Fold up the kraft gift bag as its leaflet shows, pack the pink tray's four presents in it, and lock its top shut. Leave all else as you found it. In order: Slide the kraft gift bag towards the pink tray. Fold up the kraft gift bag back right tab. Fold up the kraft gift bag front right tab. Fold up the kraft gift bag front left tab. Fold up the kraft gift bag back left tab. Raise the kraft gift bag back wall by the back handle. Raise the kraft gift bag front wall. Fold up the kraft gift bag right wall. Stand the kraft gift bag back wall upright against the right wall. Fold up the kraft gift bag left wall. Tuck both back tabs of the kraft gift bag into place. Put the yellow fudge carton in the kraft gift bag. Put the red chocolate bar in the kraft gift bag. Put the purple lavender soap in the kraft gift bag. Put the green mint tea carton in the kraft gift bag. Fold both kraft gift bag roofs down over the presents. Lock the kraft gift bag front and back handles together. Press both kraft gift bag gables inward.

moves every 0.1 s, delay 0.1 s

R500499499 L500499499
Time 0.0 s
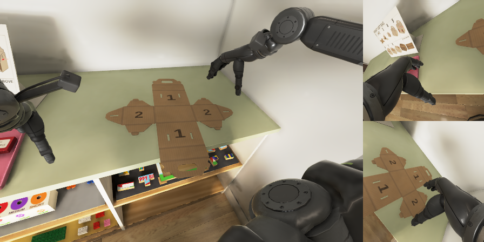C543 R543564369500600500434500575096t515488623i521606624m504606625r487607622l472604602e610516292 L429580311500600500567500425096t515512623i521394624m504394625r487393622l472396602e391545236 E457536

R500496498 L500496498
R501490498e506505503 L501490498e503503502
R501482497501500501500e510504506 L501482498501500501500e506502501
R501475498e511498508 L501475498e509497500
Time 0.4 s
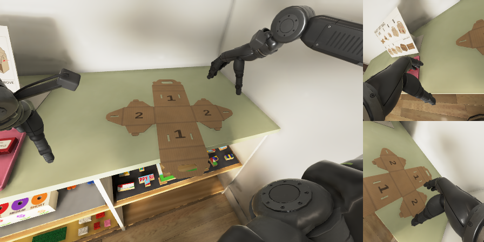C543 R542564370500600500434500575096t515488623i521606624m504606625r487607622l472604602e611520294 L428579312500600500567500425096t515512623i521394624m504394625r487393622l472396602e391548237 E457536

R501471498e508492508 L501471498e509491498
R500471498e505490509 L500472498e509489499
R499474499e504489507 L499475499e509487499
R499478499e503488506 L499478499e508487498
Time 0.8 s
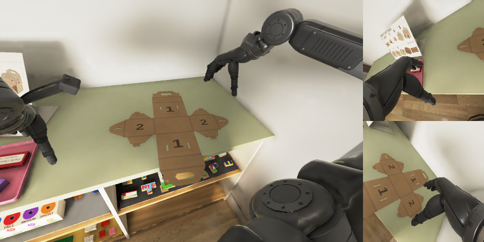C540 R537564375499600500433499575096t515488623i521606624m504606625r487607622l472604602e609527303 L423579317499600501567501426096t515512623i521394624m504394625r487393622l472396602e390555241 E457536

R499479499e503487505 L499479499e507486498
R499478499e503487505 L500478499e507486498
R499477499e502487505 L499479499e507486499
R499480499e502487505 L500481499e507488499
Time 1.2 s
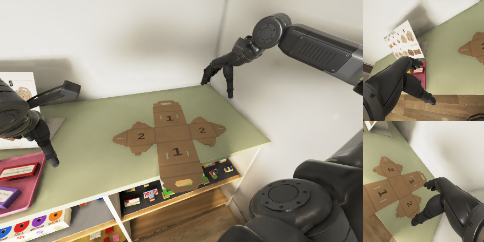C539 R533565379499600500433499574096t515488623i521606624m504606625r487607622l472604602e606532309 L420580320499600500567501426096t515512623i521394624m504394625r487393622l472396602e390559243 E457536

R499479499e501487505 L499479500e508488500
R499478500e501486505 L499478500e508487500
R499477500500500499500e500486505 L499479499e508488500
R499479499e500487505 L499481499500500499500e508491501
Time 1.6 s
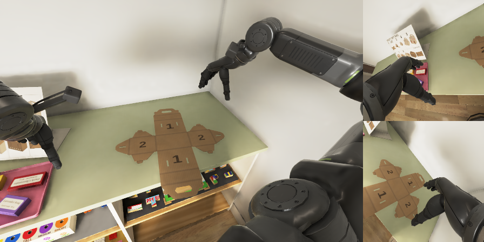C538 R530566382500600500433500574096t515488623i521606624m504606625r487607622l472604602e604536314 L417581323499600500567501426096t515512623i521394624m504394625r487393622l472396602e390564246 E457536

R499483499e501488504 L499484499e509495501
R499490500e501489502 L499491500e509500502
R499496500500500500500 Le507504502
hold
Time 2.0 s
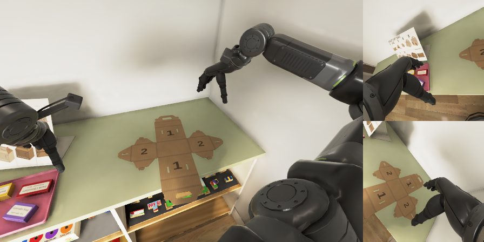C537 R529569384500600500433500574096t515488623i521606624m504606625r487607622l472604602e602539317 L415584325500600500567500426096t515512623i521394624m504394625r487393622l472396602e391570247 E457536

L499499499500500500500
hold
L500498498
R497499498 L500499499
R483508496498501502500 L502505504502501498500e499499500
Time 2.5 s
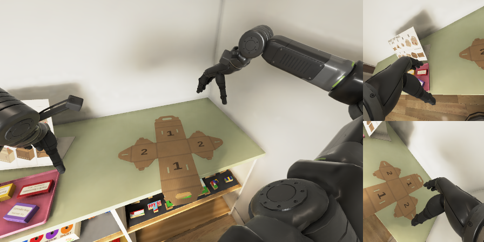C537 R529569384500600500433500574096t515488623i521606624m504606625r487607622l472604602e602538317 L415585325500600500567500426096t515512623i521394624m504394625r487393622l472396602e391571248 E457536

R466519493497502504500 L504512511503503496500e498499498
R455527492496503505500 L504516515504503495500e497499497
R453527492496504506500 L504517516504503494500e498499497
R454528492495504506500 L504517515505503494500e500504499
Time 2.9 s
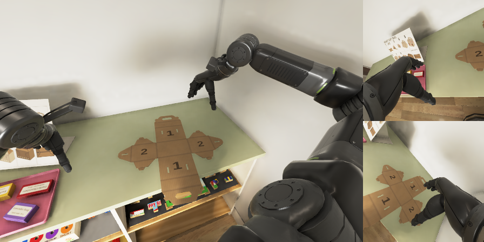C537 R515577382495600496435500576096t515488623i521606624m504606625r487607622l472604602e597548326 L417589330505600504565500424096t515512623i521394624m504394625r487393622l472396602e390570246 E457536

R453526492496503506500 L506516515505504494500
R454527492496503506500 L505517515505504495500
R453526491496503506500 L506516515505504495500
R454527491496504505500 L505517515505503494500
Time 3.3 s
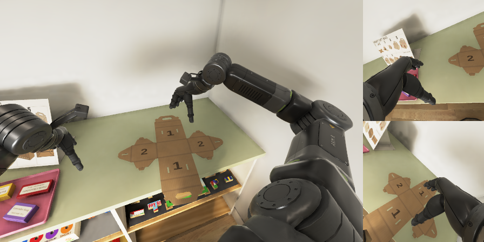C537 R499587379487599491439500579096t515488623i521606624m504606625r487607622l472604602e588564334 L419596336513599509561499421096t515512623i521394624m504394625r487393622l472396602e391574246 E457536

R454527491496504505500 L505516515505503494500
R455527491496503506500 L505517514505503494500
R455527491496503506500e469527507 L506516514505503495500
R455528491496503506500 L506516515505503495500
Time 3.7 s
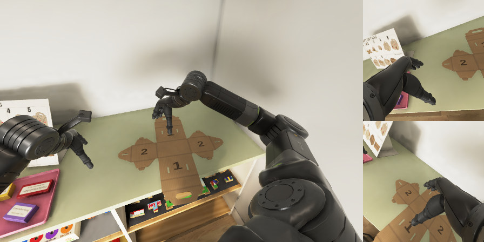C537 R478600376478596485443500582096t515488623i521606624m504606625r487607622l472604602e571582340 L422604344522596515557499418096t515512623i521394624m504394625r487393622l472396602e394581246 E457536

R456526491496503506500 L506516515504503495500
R471517493 L503510509503502496500
R487506496
R499498499501501501500 L500498498
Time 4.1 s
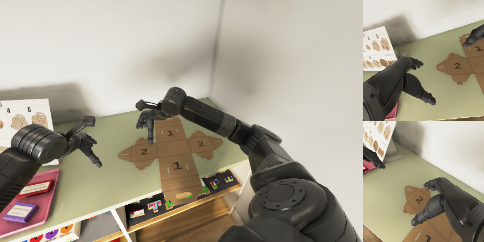C537 R463609373472594481446501584096t515488623i521606624m504606625r487607622l472604602e562589341 L425610349529594518554500416096t515512623i521394624m504394625r487393622l472396602e397585247 E457536

hold
hold
hold
hold
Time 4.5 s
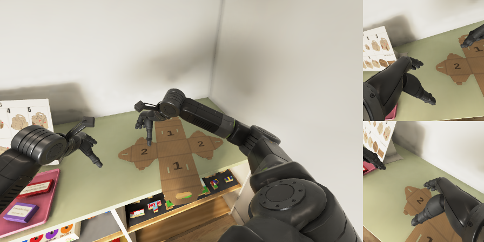C537 R463609373471594482446500584096t515488623i521606624m504606625r487607622l472604602e562590341 L425609349529594518554500416096t515512623i521394624m504394625r487393622l472396602e396585247 E457536

R500497498
R500497498 L500498498
hold
hold
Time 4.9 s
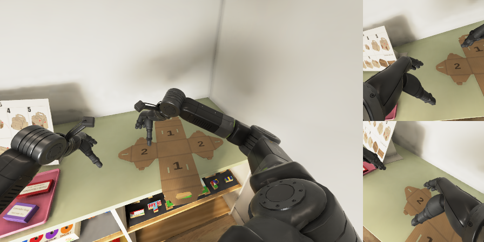C537 R463609373471594482446500584096t515488623i521606624m504606625r487607622l472604602e562589341 L425609349529594518554500416096t515512623i521394624m504394625r487393622l472396602e396585247 E457536

hold
B501499497
B506497486
B513494469
B521491452
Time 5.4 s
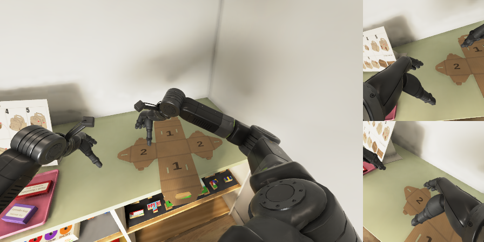C537 R463609374471594482446500584096t515488623i521606624m504606625r487607622l472604602e562590342 L424609349529594518554500416096t515512623i521394624m504394625r487393622l472396602e396585248 E457536

B526488439
B529486431
B530485427
B529485431
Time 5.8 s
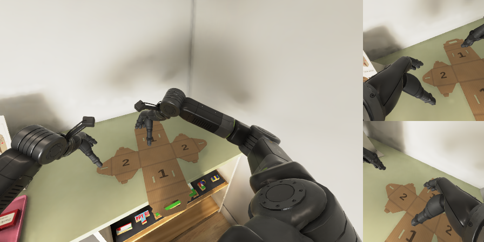C537 R463609374471594482446500584096t515488623i521606624m504606625r487607622l472604602e565589341 L425610349529594518554500416096t515512623i521394624m504394625r487393622l472396602e397585251 E457536

B526487438
B521490450
B514493465
B506497483
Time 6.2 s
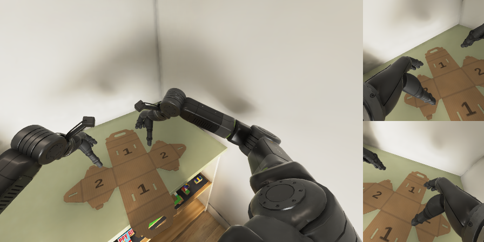C537 R463609373471594481446500584096t515488623i521606624m504606625r487607622l472604602e564589340 L425609348529594518554500416096t515512623i521394624m504394625r487393622l472396602e396585247 E457536

hold
hold
hold
hold
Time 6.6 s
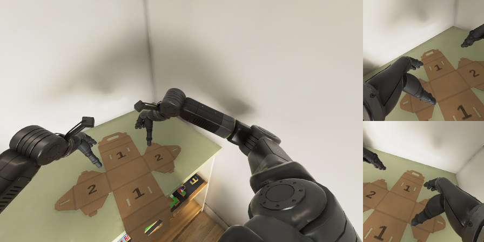C537 R463609373471594482446499584096t515488623i521606624m504606625r487607622l472604602e562589342 L424609348528594518554500416096t515512623i521394624m504394625r487393622l472396602e396585247 E457536

hold
L500499500
hold
hold
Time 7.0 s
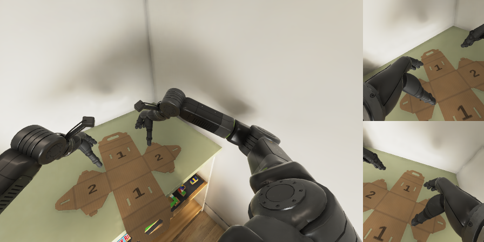C537 R463609373471594482446500584096t515488623i521606624m504606625r487607622l472604602e562589341 L425609349529594518554500416096t515512623i521394624m504394625r487393622l472396602e396585247 E457536

hold
hold
E505503
E526513
